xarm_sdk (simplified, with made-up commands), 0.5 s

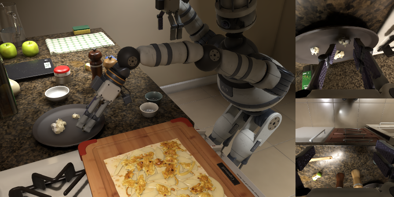R 343 -78 176, 0 0 -100, 0 100 0, 120. L 740 155 35, 68 7 -73, 9 98 19, 39. Camera 832 853 529, -34 -78 -52, -92 40 -1
right.set_servo_cartesian([343.2, -78.0, 175.7, 180.0, 0.0, 179.9])
right.set_gripper_position(850)
left.set_servo_cartesian([740.0, 155.3, 35.1, 165.7, 41.1, 164.9])
left.set_gripper_position(275)

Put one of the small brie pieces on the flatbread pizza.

left.set_servo_cartesian([735.0, 156.2, 23.8, 166.2, 39.3, 163.8])
